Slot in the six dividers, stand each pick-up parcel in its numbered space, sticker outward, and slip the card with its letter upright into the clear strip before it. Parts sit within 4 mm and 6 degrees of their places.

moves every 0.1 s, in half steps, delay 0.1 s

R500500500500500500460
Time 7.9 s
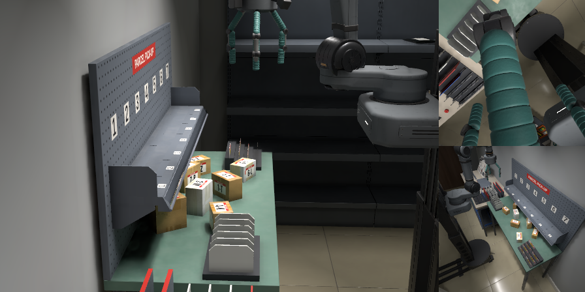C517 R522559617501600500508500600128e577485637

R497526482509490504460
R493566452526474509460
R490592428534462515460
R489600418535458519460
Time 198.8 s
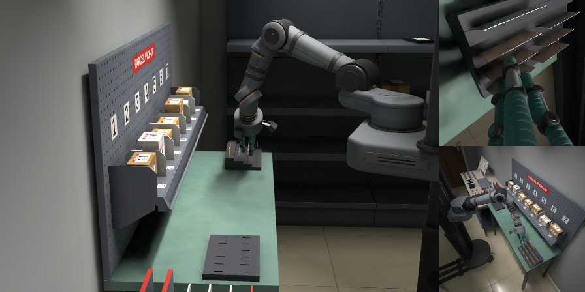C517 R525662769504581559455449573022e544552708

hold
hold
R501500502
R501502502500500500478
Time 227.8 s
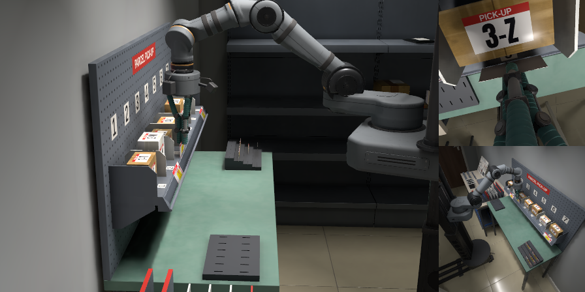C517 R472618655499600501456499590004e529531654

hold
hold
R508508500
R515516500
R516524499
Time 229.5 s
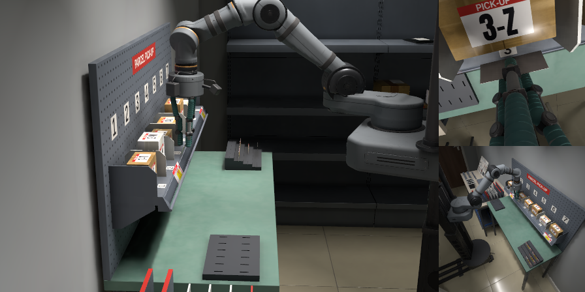C517 R474619655498600500457499590025e532528655

hold
hold
hold
hold
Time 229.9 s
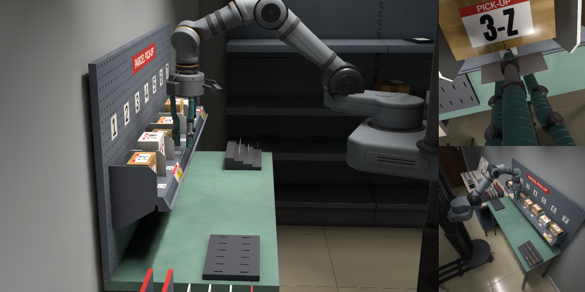C517 R474619655497600500456499590032e532528655

hold
R496498501499500498490
R492498502501500496480
R490498501
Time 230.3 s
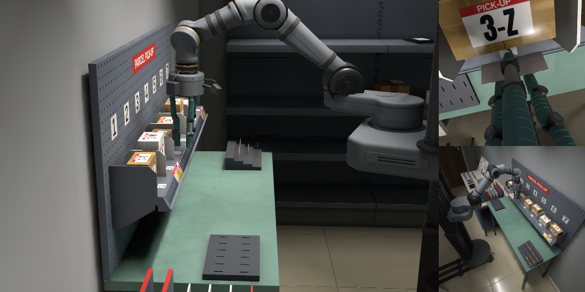C517 R473618655498600500456499590030e531529655

R492498500499500498500
R496498501499500498500
hold
hold
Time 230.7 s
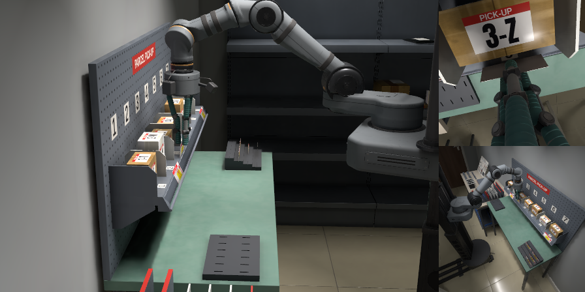C517 R472618655500600500456500590012e529531655

R500502500500500500488
hold
R500500500
hold
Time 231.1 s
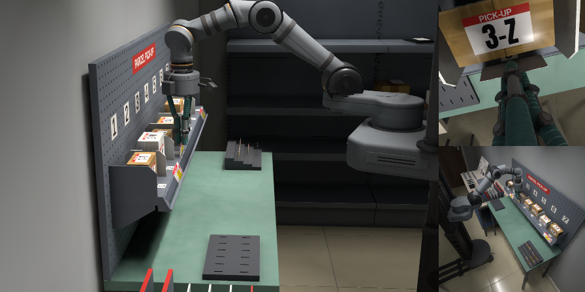C517 R472618655500600500456500590005e529531655

hold
hold
hold
hold
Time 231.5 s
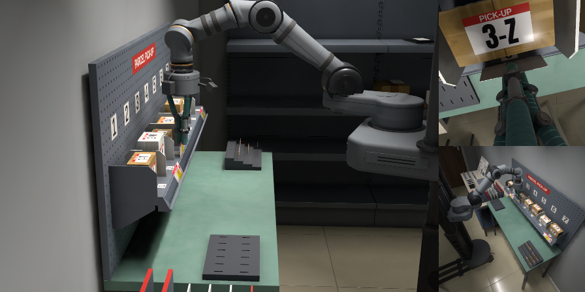C517 R472618655500600500456500590004e529531655

R501500498
R503500497
R504500499
R506502500
R506502500
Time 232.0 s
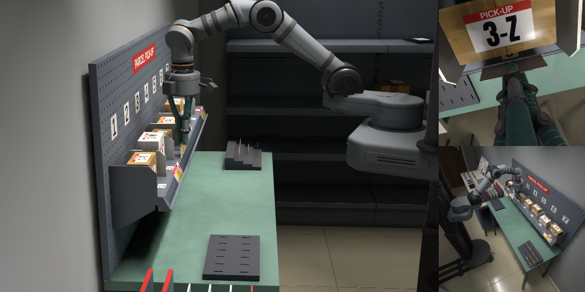C517 R473618655500600500456500590004e530530655

R508502500
hold
R504502499
hold
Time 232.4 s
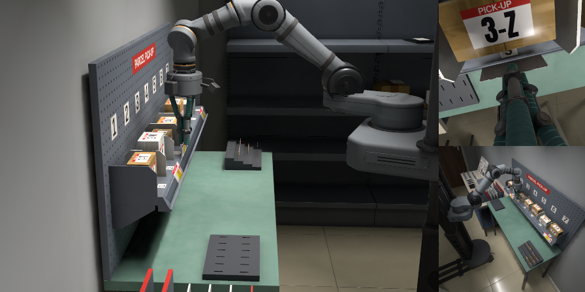C517 R473618655499600500456500590004e531529655

hold
R504504499
R506508498
R508512498
R510514497
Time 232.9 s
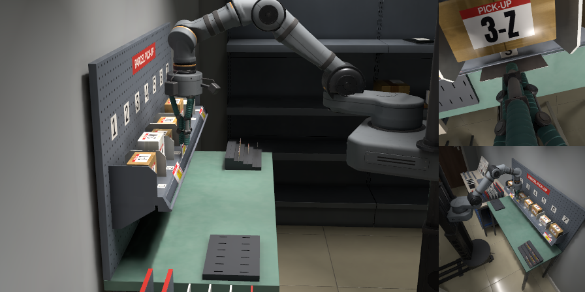C517 R474619655499600500456500590004e531529655

R508512500
R510512499
R510512499
R510512499
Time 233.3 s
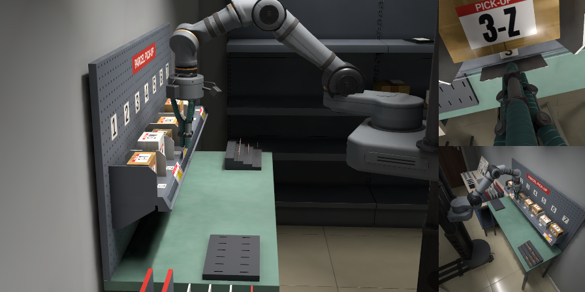C517 R475621655499600500456499590004e531529655

R510512499
hold
hold
R504502501499500498513
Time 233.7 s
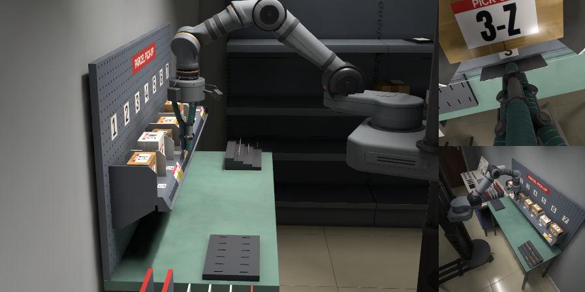C517 R475623655499600500456499590004e531529655

R502500501499500498526
R501500502501500502500
R500502500502500506524
R500502500500500508500
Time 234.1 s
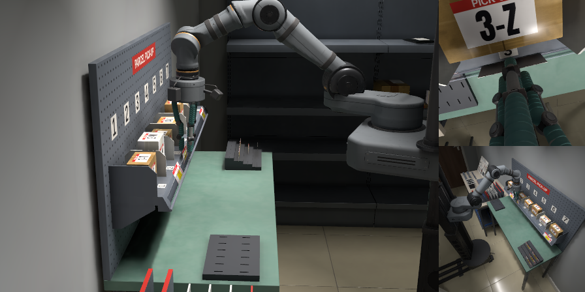C517 R475623655497600500456499590026e532528655

R499502498500500508512
R498500501500500508500
R498496499500500508500
R500490500500500508500
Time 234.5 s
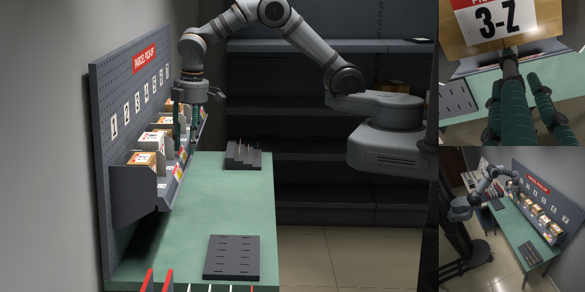C517 R475623655491600501456495590042e536526656

R502488501500500508500
R506492500500500506500
R510502499
R508510500
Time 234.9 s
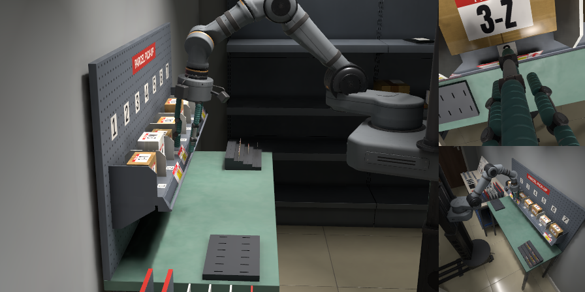C517 R476621655486599501457493590042e539523656

R508514500
R508512498
R506510498
R502508501
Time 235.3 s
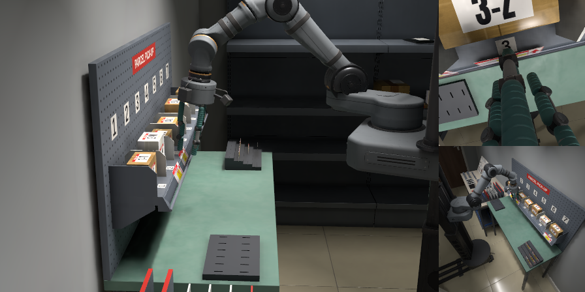C517 R478624655486599501457493590042e539524657

R502506501
R502504499
R502502499
R502504499
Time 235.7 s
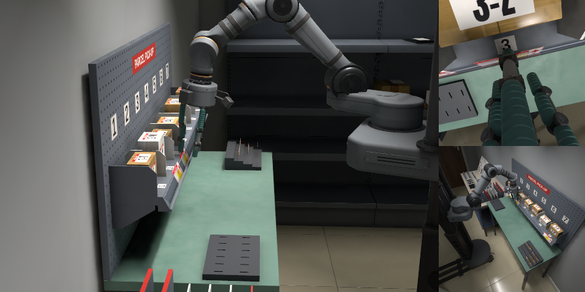C517 R478625655486599501457493590043e540524657

hold
hold
R511486516503502497479
R521472538506502498500
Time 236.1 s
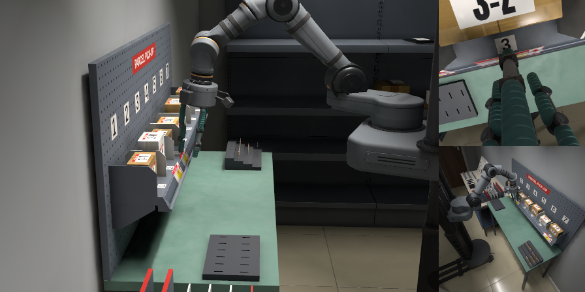C517 R478625655486599501457493590042e540523657

R530478575510502497500
R537496606513504494500
R535516621514504492500
R529530623514504492500
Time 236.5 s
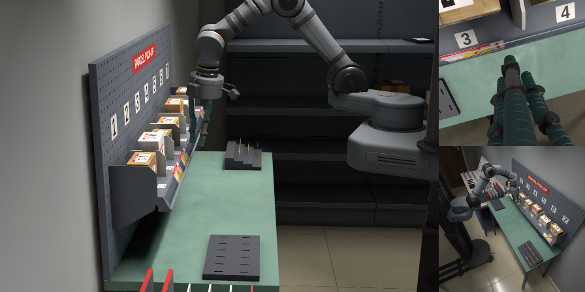C517 R485622673489599509459487590022e544521665

R531538622514504492500
R533538622516504491500
R535536621514502492500
R535536621515502494500
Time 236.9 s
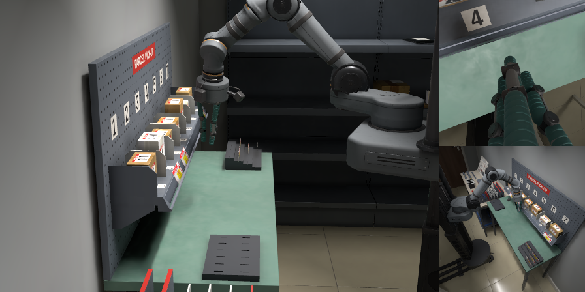C517 R492630700496598520460480589022e543526676

R535536623515502494500
R537534621515500494500e504536559
R539534622513500494500e509536562
R540534619513500496500
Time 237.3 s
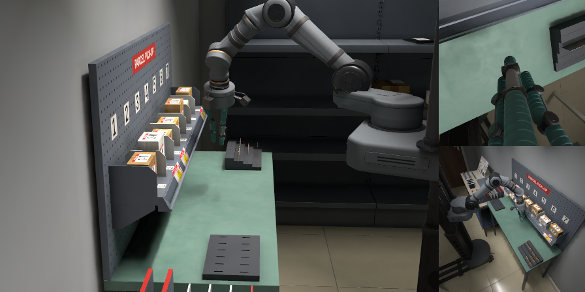C517 R500638727501596529459474587022e543533689

R540534619514500498500
R538534618514498498500
R540534618514498498500
R541534615515498500500
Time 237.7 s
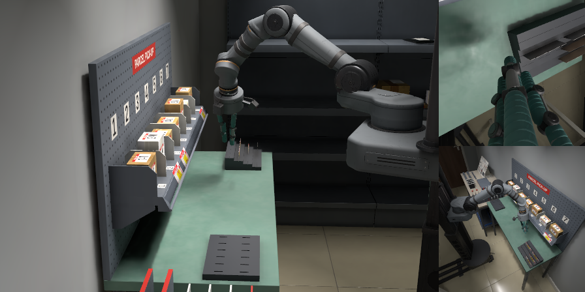C517 R510646753504592538458467584022e545541702

R534530596515496500500
R526528578512496499500
R511522545
R503516518504498501500
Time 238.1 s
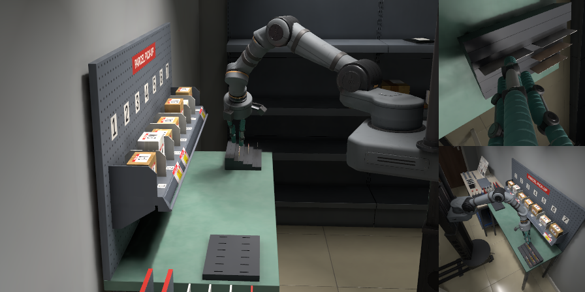C517 R517652773504589545456461581022e548549711

R499506502
hold
hold
hold
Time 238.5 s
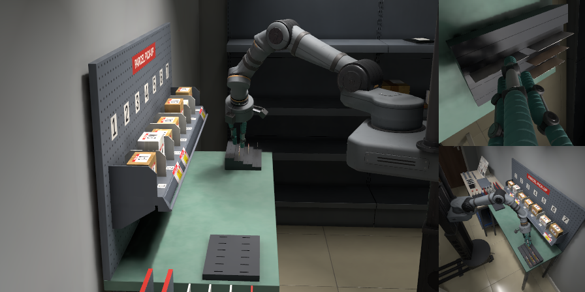C517 R517654774503588547455459580022e548549711

R500520500
R500538500500502500500
R498536501
R498522501
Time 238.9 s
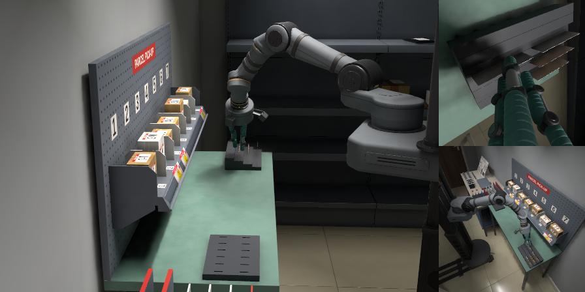C517 R517659774504588547456460580022e547554712

R500510500
R500502500
hold
R499500498501500502478
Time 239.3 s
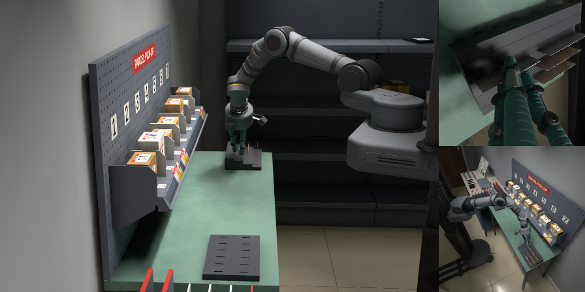C517 R517661774504588547456459580022e547555713

hold
R500500500
hold
hold
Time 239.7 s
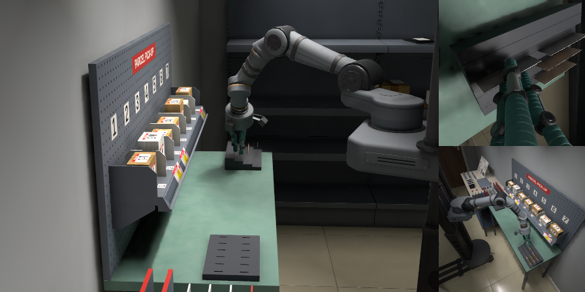C517 R517661774503588547456459580007e547555713

hold
hold
hold
hold
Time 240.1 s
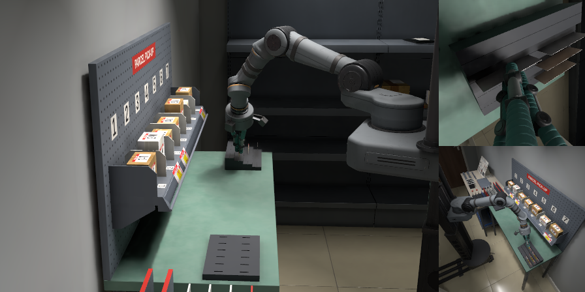C517 R517661774503588547456459580004e547555713

hold
R498480501
R494456500
R471424487502502499500
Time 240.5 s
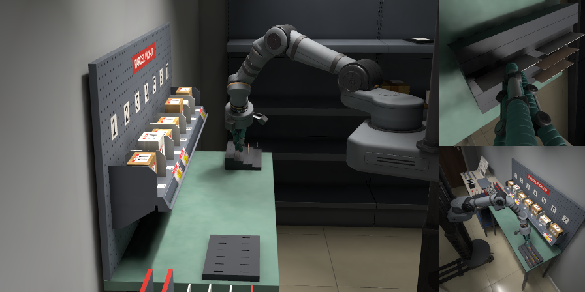C517 R516656774503588547456459580004e547551712

R451404474
R429396464502504499500
R419398459501502504500
R416396455502500508500
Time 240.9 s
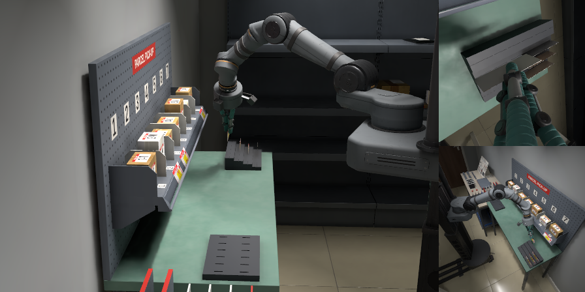C517 R502634766502588548458457580004e543542702

R421400456500498508500
R428412458498498509500
R439432468498498509500
R458464483500498506500
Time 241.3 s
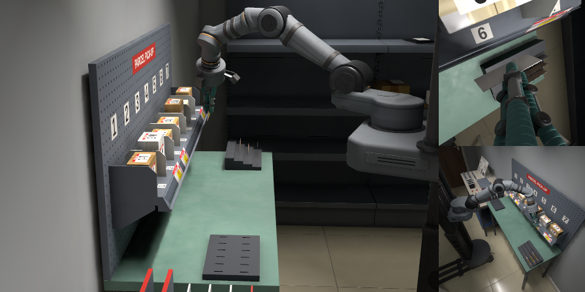C517 R487615757496588547460455580004e539538694

R474486495
hold
hold
hold
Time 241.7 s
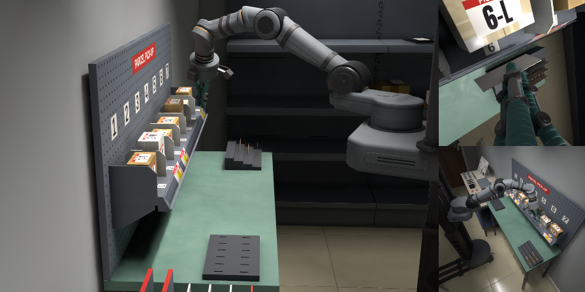C517 R483614757495588547460455580004e537539693

R500500500
R498502501
R488510501501500502500
R480518502
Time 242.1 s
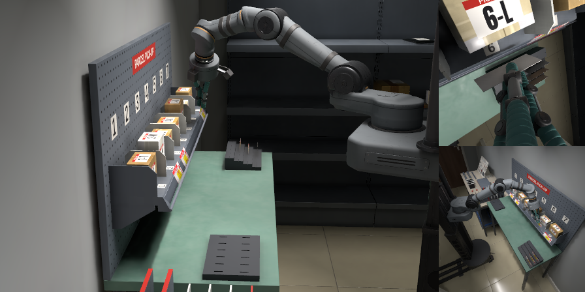C517 R482614757494588548460454579004e537540693

R484520501501500502500
R492518500
R500514500
R502514499
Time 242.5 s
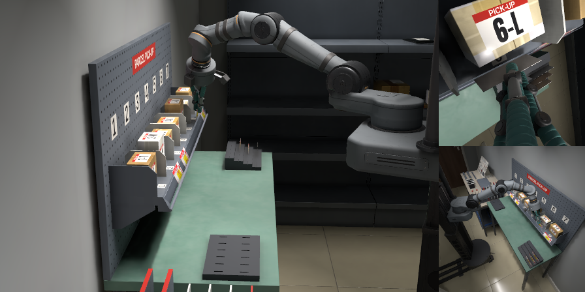C517 R480618757493588548460454579004e535543693

R504510501
R506504500
R506502500
R506502498
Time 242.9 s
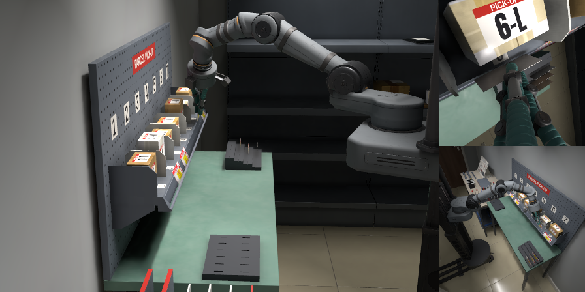C517 R481620757493588548461453579004e536542693

R506502498
hold
hold
hold
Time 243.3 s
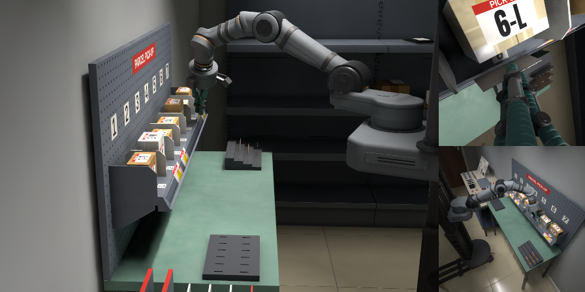C517 R481620757493587548461453579004e536542693

R504506501
R506510500
R510514499
R510512499
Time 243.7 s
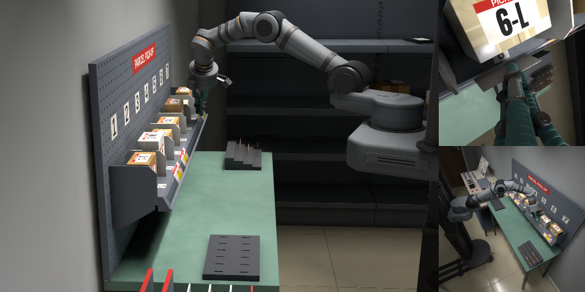C517 R482621757493587548461453579004e536541693

R511512501
R511514501
R511514501
R511512501
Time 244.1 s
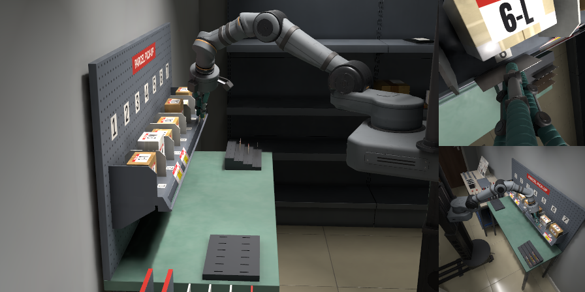C517 R482623757492587548461453579004e537541694

hold
hold
hold
R504502501499502496513
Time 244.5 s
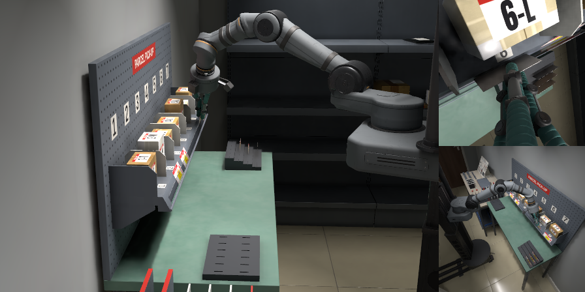C517 R482623757492587548461453579004e537541694

R502500501499500498526
R501502502499500504500
R499504502499500513527
R497506503501500518500
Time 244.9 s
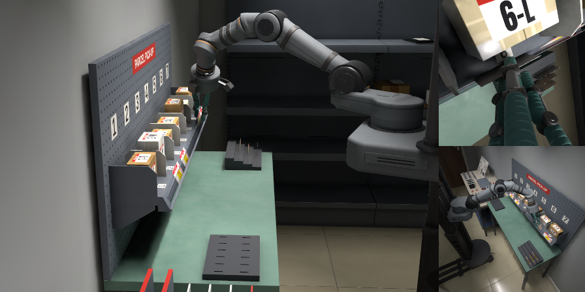C517 R482624757489587548463452579028e538540694

R499504502501500518514e530484510
R498500501501500518500
R498496501501500518500
R498490499501500518500
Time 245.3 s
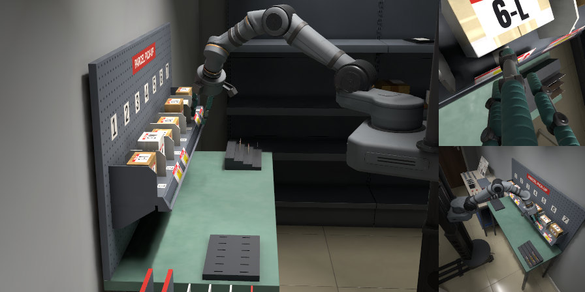C517 R482624757477584549470446578042e545536696

R499486496501500516500
R503490497499500511500
R506500498
R508512498
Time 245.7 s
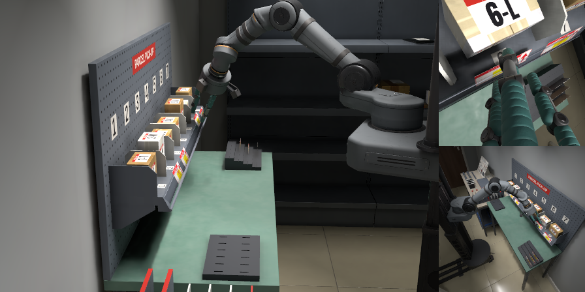C517 R482622757470582549475443578042e549533696

R510520499
R510518499
R508512500
R504508499
